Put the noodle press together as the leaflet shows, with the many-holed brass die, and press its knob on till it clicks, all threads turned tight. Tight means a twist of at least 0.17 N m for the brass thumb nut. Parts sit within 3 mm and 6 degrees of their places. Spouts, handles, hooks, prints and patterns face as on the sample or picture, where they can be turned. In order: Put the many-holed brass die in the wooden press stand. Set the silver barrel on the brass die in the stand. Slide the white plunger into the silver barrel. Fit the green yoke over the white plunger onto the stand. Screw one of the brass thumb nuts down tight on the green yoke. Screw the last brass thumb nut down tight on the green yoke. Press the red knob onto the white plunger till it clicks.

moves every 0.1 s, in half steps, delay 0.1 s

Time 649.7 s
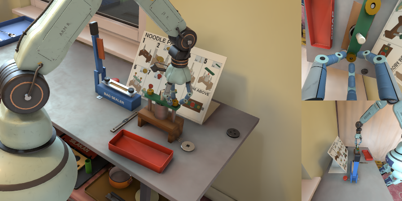C535 R529664490500600500560500580032t500476646i520512646m479512646e470545462

R500500500500388500500
R500500500500390500500
R500500500500390500500
R500500500500390500500
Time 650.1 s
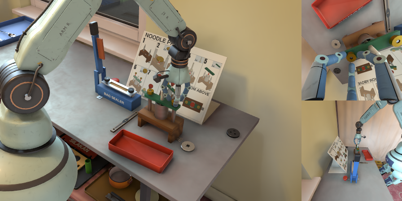C535 R528664490500600500480500598032t500476646i520512646m479512646e470545462

R500500500500390500500
R500500500500388500500
R500500500500390500500
R500500500500396500500t500504500i496498500m504498500
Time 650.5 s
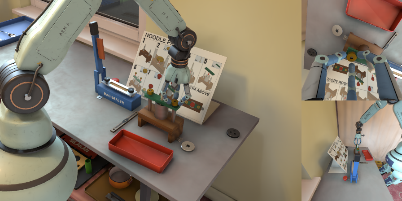C535 R528664490500600500414500551032t500476646i520512646m479512646e470545462

R500506500500420500500
R500512500500448500500t500504500i496498500
R500510500500474500500t500504500i496497500m504498500
Rt500504500i501500500m504498500
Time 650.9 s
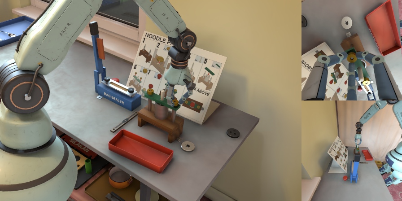C535 R528666490500600500400500501024t500480646i517510647m483510646e470546463

Rt500499500i499499499m500500501
Rt500505497i491495495m507496496
R500502500500504500500t500512494i483490491m515492491
R500502500500516500500t500515493i480488489m518490489
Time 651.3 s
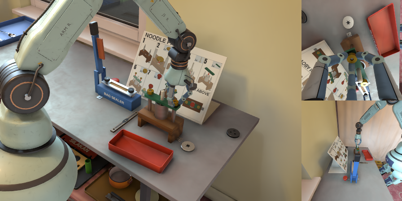C535 R528666490500600500400500501021t500481646i516510646m485509646e470546463

R500500500500536500500
R500500500500566500500
R500500500500592500500m518491490
R500500500500602500500t500515493i480488488m519491489
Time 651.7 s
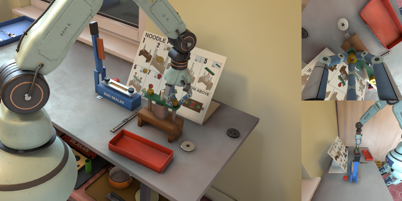C535 R529666490500600500411500545020t500482646i516509646m485508645e470546463

R500500500500604500500t500517491i477486486m522489487
R498500500500606500500t500519490i475485484m524488485
R498500500500604500500t500520489i474484482m525487483
R498500500500606500500i474485483
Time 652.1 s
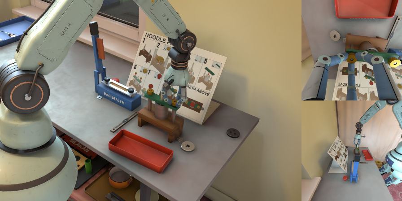C535 R529666490500600500470500595019t500482646i515509646m485507645e470546463

R498500500500604500500t500521489m525488484
R498500500500606500500
R498500502500604500500
R498500502500606500500i475484483m526489483
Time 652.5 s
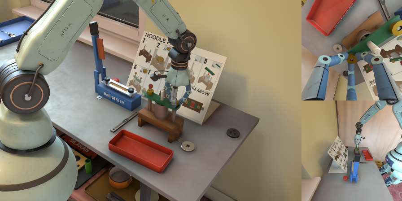C535 R529666490500600500547500588019t500482646i515510646m485507645e470546463

R498500502500606500500
R498500502500604500500
R498500502500602500500
R498500504500606500500
